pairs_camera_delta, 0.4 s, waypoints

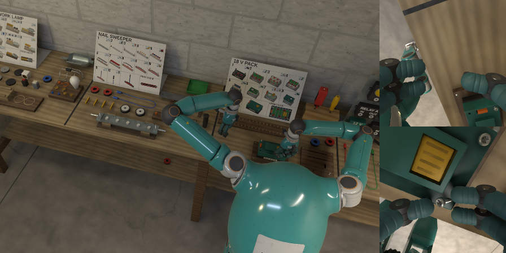R 477 150 1774, -6 64 77, 96 -16 21, 15, tips 0 -17 129, 12 15 130, -12 15 131. L 184 21 1722, -6 64 76, 56 -61 56, 33, tips 0 26 129, 12 -24 131, -12 -24 131. Base. Camera 1485, 6 -65 -76

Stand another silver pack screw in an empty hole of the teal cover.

R: position x=+0 y=+0 z=+0 grip=-13 thumb thumb_x=+0 thumb_y=+7 thumb_z=+0 index index_x=+0 index_y=-7 index_z=+0 middle middle_x=+0 middle_y=-7 middle_z=+0 | L: grip=+1 thumb thumb_x=+0 thumb_y=+0 thumb_z=+0 index index_x=+0 index_y=+0 index_z=+0 middle middle_x=+0 middle_y=+0 middle_z=+0 | base forward=+0 left=+0 turn_left=+0.0
